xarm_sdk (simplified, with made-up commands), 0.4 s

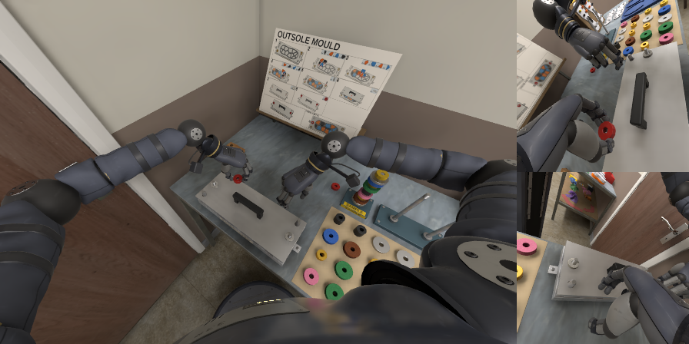R 379 -205 101, 0 0 -100, -21 98 0, 51, tips 15 13 124, 23 79 125, 6 78 125, -10 41 66, -22 39 59. L 504 -40 118, 1 -1 -100, 19 98 -1, 26, tips 15 -25 124, 24 -67 125, 6 -67 125, -10 -42 57, -22 -42 52. Base. Head -14 52. Camera 123 -19 630, 60 -15 -79, -25 -97 0
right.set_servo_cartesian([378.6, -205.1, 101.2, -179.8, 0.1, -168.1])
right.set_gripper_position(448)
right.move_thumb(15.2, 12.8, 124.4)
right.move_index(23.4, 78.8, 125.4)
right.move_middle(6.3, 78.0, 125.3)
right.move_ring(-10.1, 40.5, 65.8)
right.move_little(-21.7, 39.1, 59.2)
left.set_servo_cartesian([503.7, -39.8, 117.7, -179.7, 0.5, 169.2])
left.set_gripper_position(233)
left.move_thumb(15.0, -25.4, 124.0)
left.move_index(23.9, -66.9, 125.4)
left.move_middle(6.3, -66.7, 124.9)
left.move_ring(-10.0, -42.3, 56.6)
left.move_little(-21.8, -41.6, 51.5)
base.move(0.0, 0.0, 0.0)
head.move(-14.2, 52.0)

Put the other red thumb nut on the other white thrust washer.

right.set_servo_cartesian([412.2, -241.9, 84.4, -179.8, 0.3, -198.6])
right.set_gripper_position(413)
right.move_thumb(15.2, 16.8, 124.4)
right.move_index(23.4, 76.8, 125.4)
right.move_middle(6.3, 76.1, 125.3)
right.move_ring(-10.2, 40.2, 65.1)
right.move_little(-21.0, 39.0, 58.9)
left.set_servo_cartesian([533.8, 43.7, 109.0, -180.1, 0.3, 174.1])
left.set_gripper_position(103)
left.move_thumb(15.5, -33.1, 122.9)
left.move_index(23.2, -62.7, 124.4)
left.move_middle(6.2, -63.9, 124.0)
left.move_ring(-10.1, -42.4, 56.4)
left.move_little(-21.1, -40.8, 52.2)
head.move(-14.1, 52.0)
